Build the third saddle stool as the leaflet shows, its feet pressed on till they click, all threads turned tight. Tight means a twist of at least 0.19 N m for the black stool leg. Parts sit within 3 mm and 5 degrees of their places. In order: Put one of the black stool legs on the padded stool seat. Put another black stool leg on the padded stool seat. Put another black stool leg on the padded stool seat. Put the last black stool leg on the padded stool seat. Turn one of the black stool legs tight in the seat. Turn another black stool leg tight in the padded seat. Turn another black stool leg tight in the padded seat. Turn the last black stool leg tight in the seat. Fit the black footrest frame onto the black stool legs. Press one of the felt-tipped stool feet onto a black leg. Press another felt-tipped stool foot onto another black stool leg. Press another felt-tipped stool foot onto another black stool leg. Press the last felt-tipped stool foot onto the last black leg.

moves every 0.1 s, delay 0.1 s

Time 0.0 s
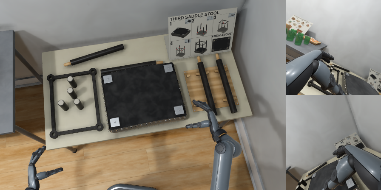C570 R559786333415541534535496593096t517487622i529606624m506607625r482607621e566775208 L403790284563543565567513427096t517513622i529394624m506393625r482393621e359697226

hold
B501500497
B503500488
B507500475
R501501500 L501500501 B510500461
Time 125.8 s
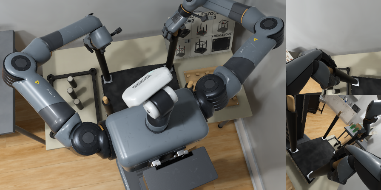C570 R541772428511599504405511472030t516524623i526571625m506569625r486564621e614693376 L452773410506599491555489417029t517477623i525432625m506429625r486437621e407681336

R501499498499553500500t507522494 L501499497501553500500
R501499498500548500500 L500499497501548500500
R500499498500543500500 L500499497501543500500
R500499498500540500500 L500499498501540500500
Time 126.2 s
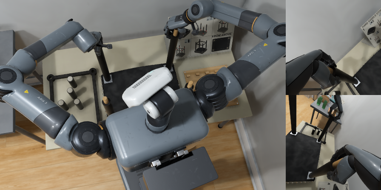C570 R541772428510599497407511534030t517524623i526572625m506569625r486564621e619689369 L452773409499599489495489401029t517477623i525432625m506429625r486437621e400683328

R500499498500528500500 L499499499501528500500
R499499498499513500500 L498498499501512500500
hold
Lt500479494m500508497
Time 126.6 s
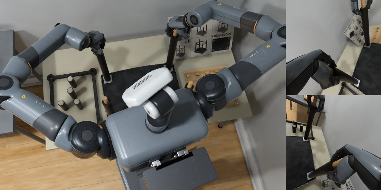C570 R541771428508599494422510562030t518524623i526572625m506569624r486564621e620687366 L452773409496599490464489407029t518477623i525432625m506429625r486437621e397689325

Rt503520495i499486497m500494498 Lt500481495i499513496m500507498
R499499497499498500500t501509498i499493499m500497499 L499499499501499500500t500491498i500506498m500503499
R499499497499495500500t500499500i500500499m500501500 L499499499501496500500t501500500i500499500m500499500
R499499497499485500500i500501500r500501500 L499499499500485500500t500501500r500499500
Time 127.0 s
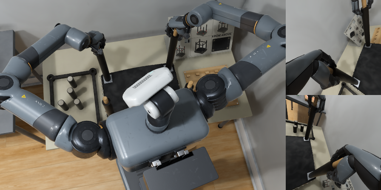C570 R541771427508599494420510559032t518523623i526573625m506570625r486564621e620687366 L452773409497600490467490406031t517478623i526431625m506429625r486437621e397688325

R499499497499472500500t500498500i500501500m500501500r500502500 L499499499499472500500t500501500i500499500m500499500r500498500
R499500498499464501500t501498500i500501500m500501500r500503500 L499499499500464500500t500502500i500499500m500498500r500497500
R500500499499458501500t500496500i500503500m500503500r500505500 L499500500500458501500t500504500i500497500m500497500r500495500
R500500499499452500500t500494500i500505500m500507499r499511500 L500500500500452500500t500506500i501491499m500493499r499487500
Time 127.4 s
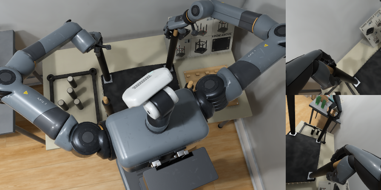C570 R541771427510599498403511521036t518521623i526574625m506573625r486567621e619689368 L451773409501599490509489401036t517479623i526428625m506426625r486435621e400683328

R500499499499446500500t499495500i500503500m500507499r499511500 L500499500500447500500i501491499m500495499
R500499500500443501500m500503500 L500499501500443500500i500495499m500498499r499492500
R501500501500442501500 L500500501500441500500i500501500m500501500r500497500
R501500501499442500500e471509527 L500500500500441500500
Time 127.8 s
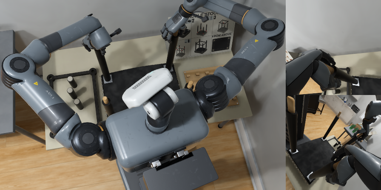C570 R541771427508599506417510444046t517516623i526578625m506579624r485578621e612696378 L451773410508599494578490438047t517485623i527420624m506421624r485423621e409682338

R500499501499441500500m500499500 L500500499499442499500t499500500r500499500
R500499501500441500500e469501522 L500501498499442499500
R500499501500442499500 L500501498499441499500
R501499501500441499500 L500500499500441499500
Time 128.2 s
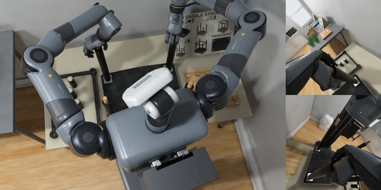C570 R541771427499599510501510401046t517515623i526578625m506578625r485578621e597698391 L451773410510599503594489531046t517485623i526422625m506422624r485422621e421690350

R501499501500441500500e480492510 L500500499500442500500
R500499501500441500500 L500500498500442500500
R500499501501442499500 L500500498500442499500
R501500501501442499500 L500500499500442499500
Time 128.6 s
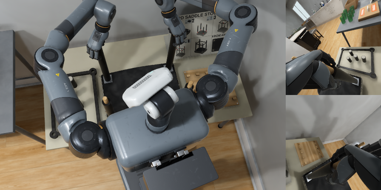C570 R541771427492599507570510430046t517515623i526578625m506578625r485578621e592696393 L451773409505599510546489588046t516485623i526422625m506422624r485422621e424697353

R500500501500441500500 L500500499500442500500
R500500501500442500500e510484492 L500500499500442500500e484510489
R500500500500442500500 L500500499500442500500
R500499500499442501500 L500500499501442499500
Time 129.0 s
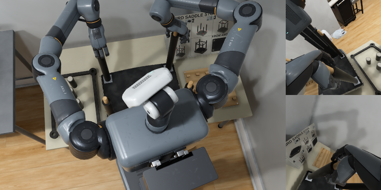C570 R540771428490599498597510520046t517515623i526578625m506578625r485578621e595689390 L451773409495599509452490587046t516485623i526422625m506422624r485422621e418705350

R500500499499442501500t500505500i500495500m500495500r500495500 L500500499501441499500t500495500i500505500m500505500r500505500
R499500499499442500500 L501499499501441499500
R499500499499441500500i500495500m500495500r500495500 L501499500501442499500t500495500i500505500m500505500r500505500
R500500499499441501500t500504500i500495500m500495500r500495500 L501499500501442499500t500496500i500505500m500505500r500505500
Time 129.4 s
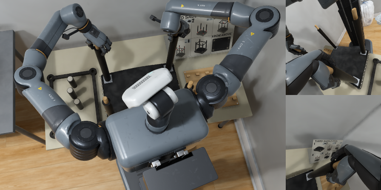C570 R540771427496599490546511588037t517520623i526573625m506573625r485574621e608686380 L451773409489599502402489518037t516480623i526427625m506427624r485427621e404706337

R500500499499444502500i499495500m500495500r500495500 L501500500501444499500t500496500i500505500m500500501r500505500
R500500499499449502500t500503500i500499500m500495500r500495500 L501500500501448499500t500496500i500499500m500499500r500505500
R499501499499456502500i500496499m500499499r500495500 L500500500501456499500t501498499i500502499m500502499r500505500
R499501500500489501500t500511498i499491498m500497499 L500499500501489500500t502489498i499507499m500505499
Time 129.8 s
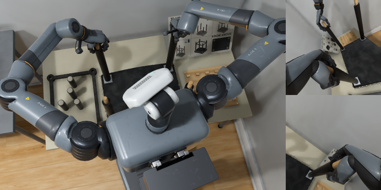C570 R541771427503599490479511597033t517522623i526573625m506570625r486568621e616685371 L451773409491599495413489451034t516478624i526428625m506427625r486432621e397702328

R500500499500526500500t501519495i499486497m500495498 L500499499500526500500t502481495i499513497m500507498
R500500500500547500500t502521494i499484496m500493498e482498522 L499500499500546500500t502478494i499513497m500508498
R500500501500554500500t503521495i499483496m500491498r500498500 L499500500500553500500t501477494i499514497m500508498
R500499501501556499500 L499500500500555501500r500501500
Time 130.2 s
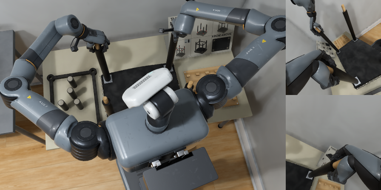C570 R540771427498599489515511598030t515524623i526572625m506570625r486565621e614685373 L451773409490600499401490486030t517476623i526430624m506428625r486435621e398704330

R501499501501557499500t505521494 L500500500500555501500m500509498
R501499501501557499500 L500501500500555501500
R500499500500557499500 L500501500500556502500e534493531
R500499500500557499500 L500501500500556502500
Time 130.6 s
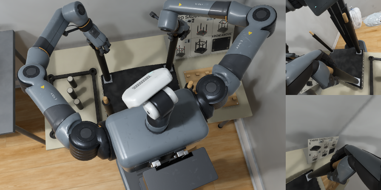C570 R540771427491599494582511556030t516523623i526571625m506569625r486564621e603687385 L451773409494600507423491563030t517476623i526431625m506429625r486436621e410707343

R501498501501557499500 L500500500500555502500
R501498501501557499500 L500500500500555502500
R500498500501557499500e487510508 L500501500501556502500
R501498500501557499500 L501500500501556502500
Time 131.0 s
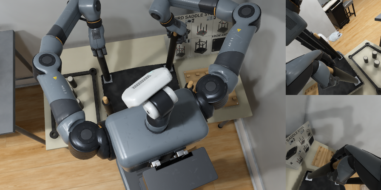C570 R540772427490599503594511467030t515523623i526570625m506569625r486564621e592694393 L451773409502599511504489599030t516477623i526431625m506429625r486436621e423702353

R501498501500556499500 L501500500501556502500
R501498501500556499500t506522494m500493497 L501500500500556502500e502477499
R501498500501557499500 L501500500500556501500
R501498500501557499500 L501500500501556501500
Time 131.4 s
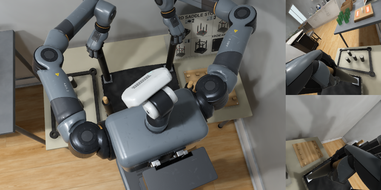C570 R540772427496599510540511409030t515524623i526571625m506569625r486564621e593698393 L451773410509599506576489564030t517477624i526431625m506429625r486436621e424693353

R501498500500557500500 L501500500501556501500
R502498500500557500500 L501500499501555501500
R502498499500557500500 L502500499501555501500
R501498499500557500500 L502500499501556500500
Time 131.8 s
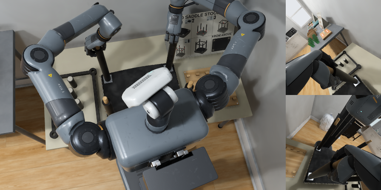C570 R540772427503599511470511405030t516524623i526571625m506569625r486564621e600700389 L451773410511599500599489498030t517477624i526431625m506429625r486436621e420687349

R501499499500557500500e528489476 L501500499500556500500
R501499499499557500500t507522494 L501499498501556501500
R501499499499557500500 L501499498501556500500
R501499499499555500500 L501500498500554500500
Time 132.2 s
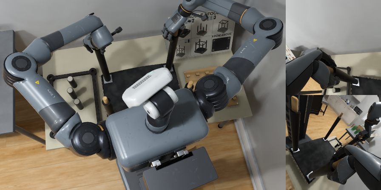C570 R540772428510599505410511458030t517523623i526571625m506569624r486564621e611696379 L451773410507599492566490426030t516477623i526431625m506429625r486436621e410682339

R501499498500553500500 L501499498501552500500
R501499498500550500500 L500499498501549500500
R500499498499545500500 L500499498500544499500
R500499498499541500500 L500499498500540499500
